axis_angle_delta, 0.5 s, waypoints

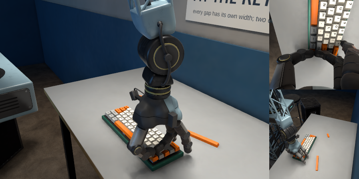R 388 -314 35, 0 0 -100, 99 -12 0, 0, tips 0 -12 156, 30 94 176, 0 9 159, -30 95 176. Camera 46 -631 437, 59 69 -42, 76 -65 1

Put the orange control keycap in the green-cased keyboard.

position: -0.2 0.0 0.2; rotation: 0.56 0.29 -0.78 0.1; gripper: 1.4; thumb: 0.0 -0.7 0.2; index: 0.0 2.8 -1.8; middle: 0.0 0.8 0.1; ring: 0.0 2.8 -1.8
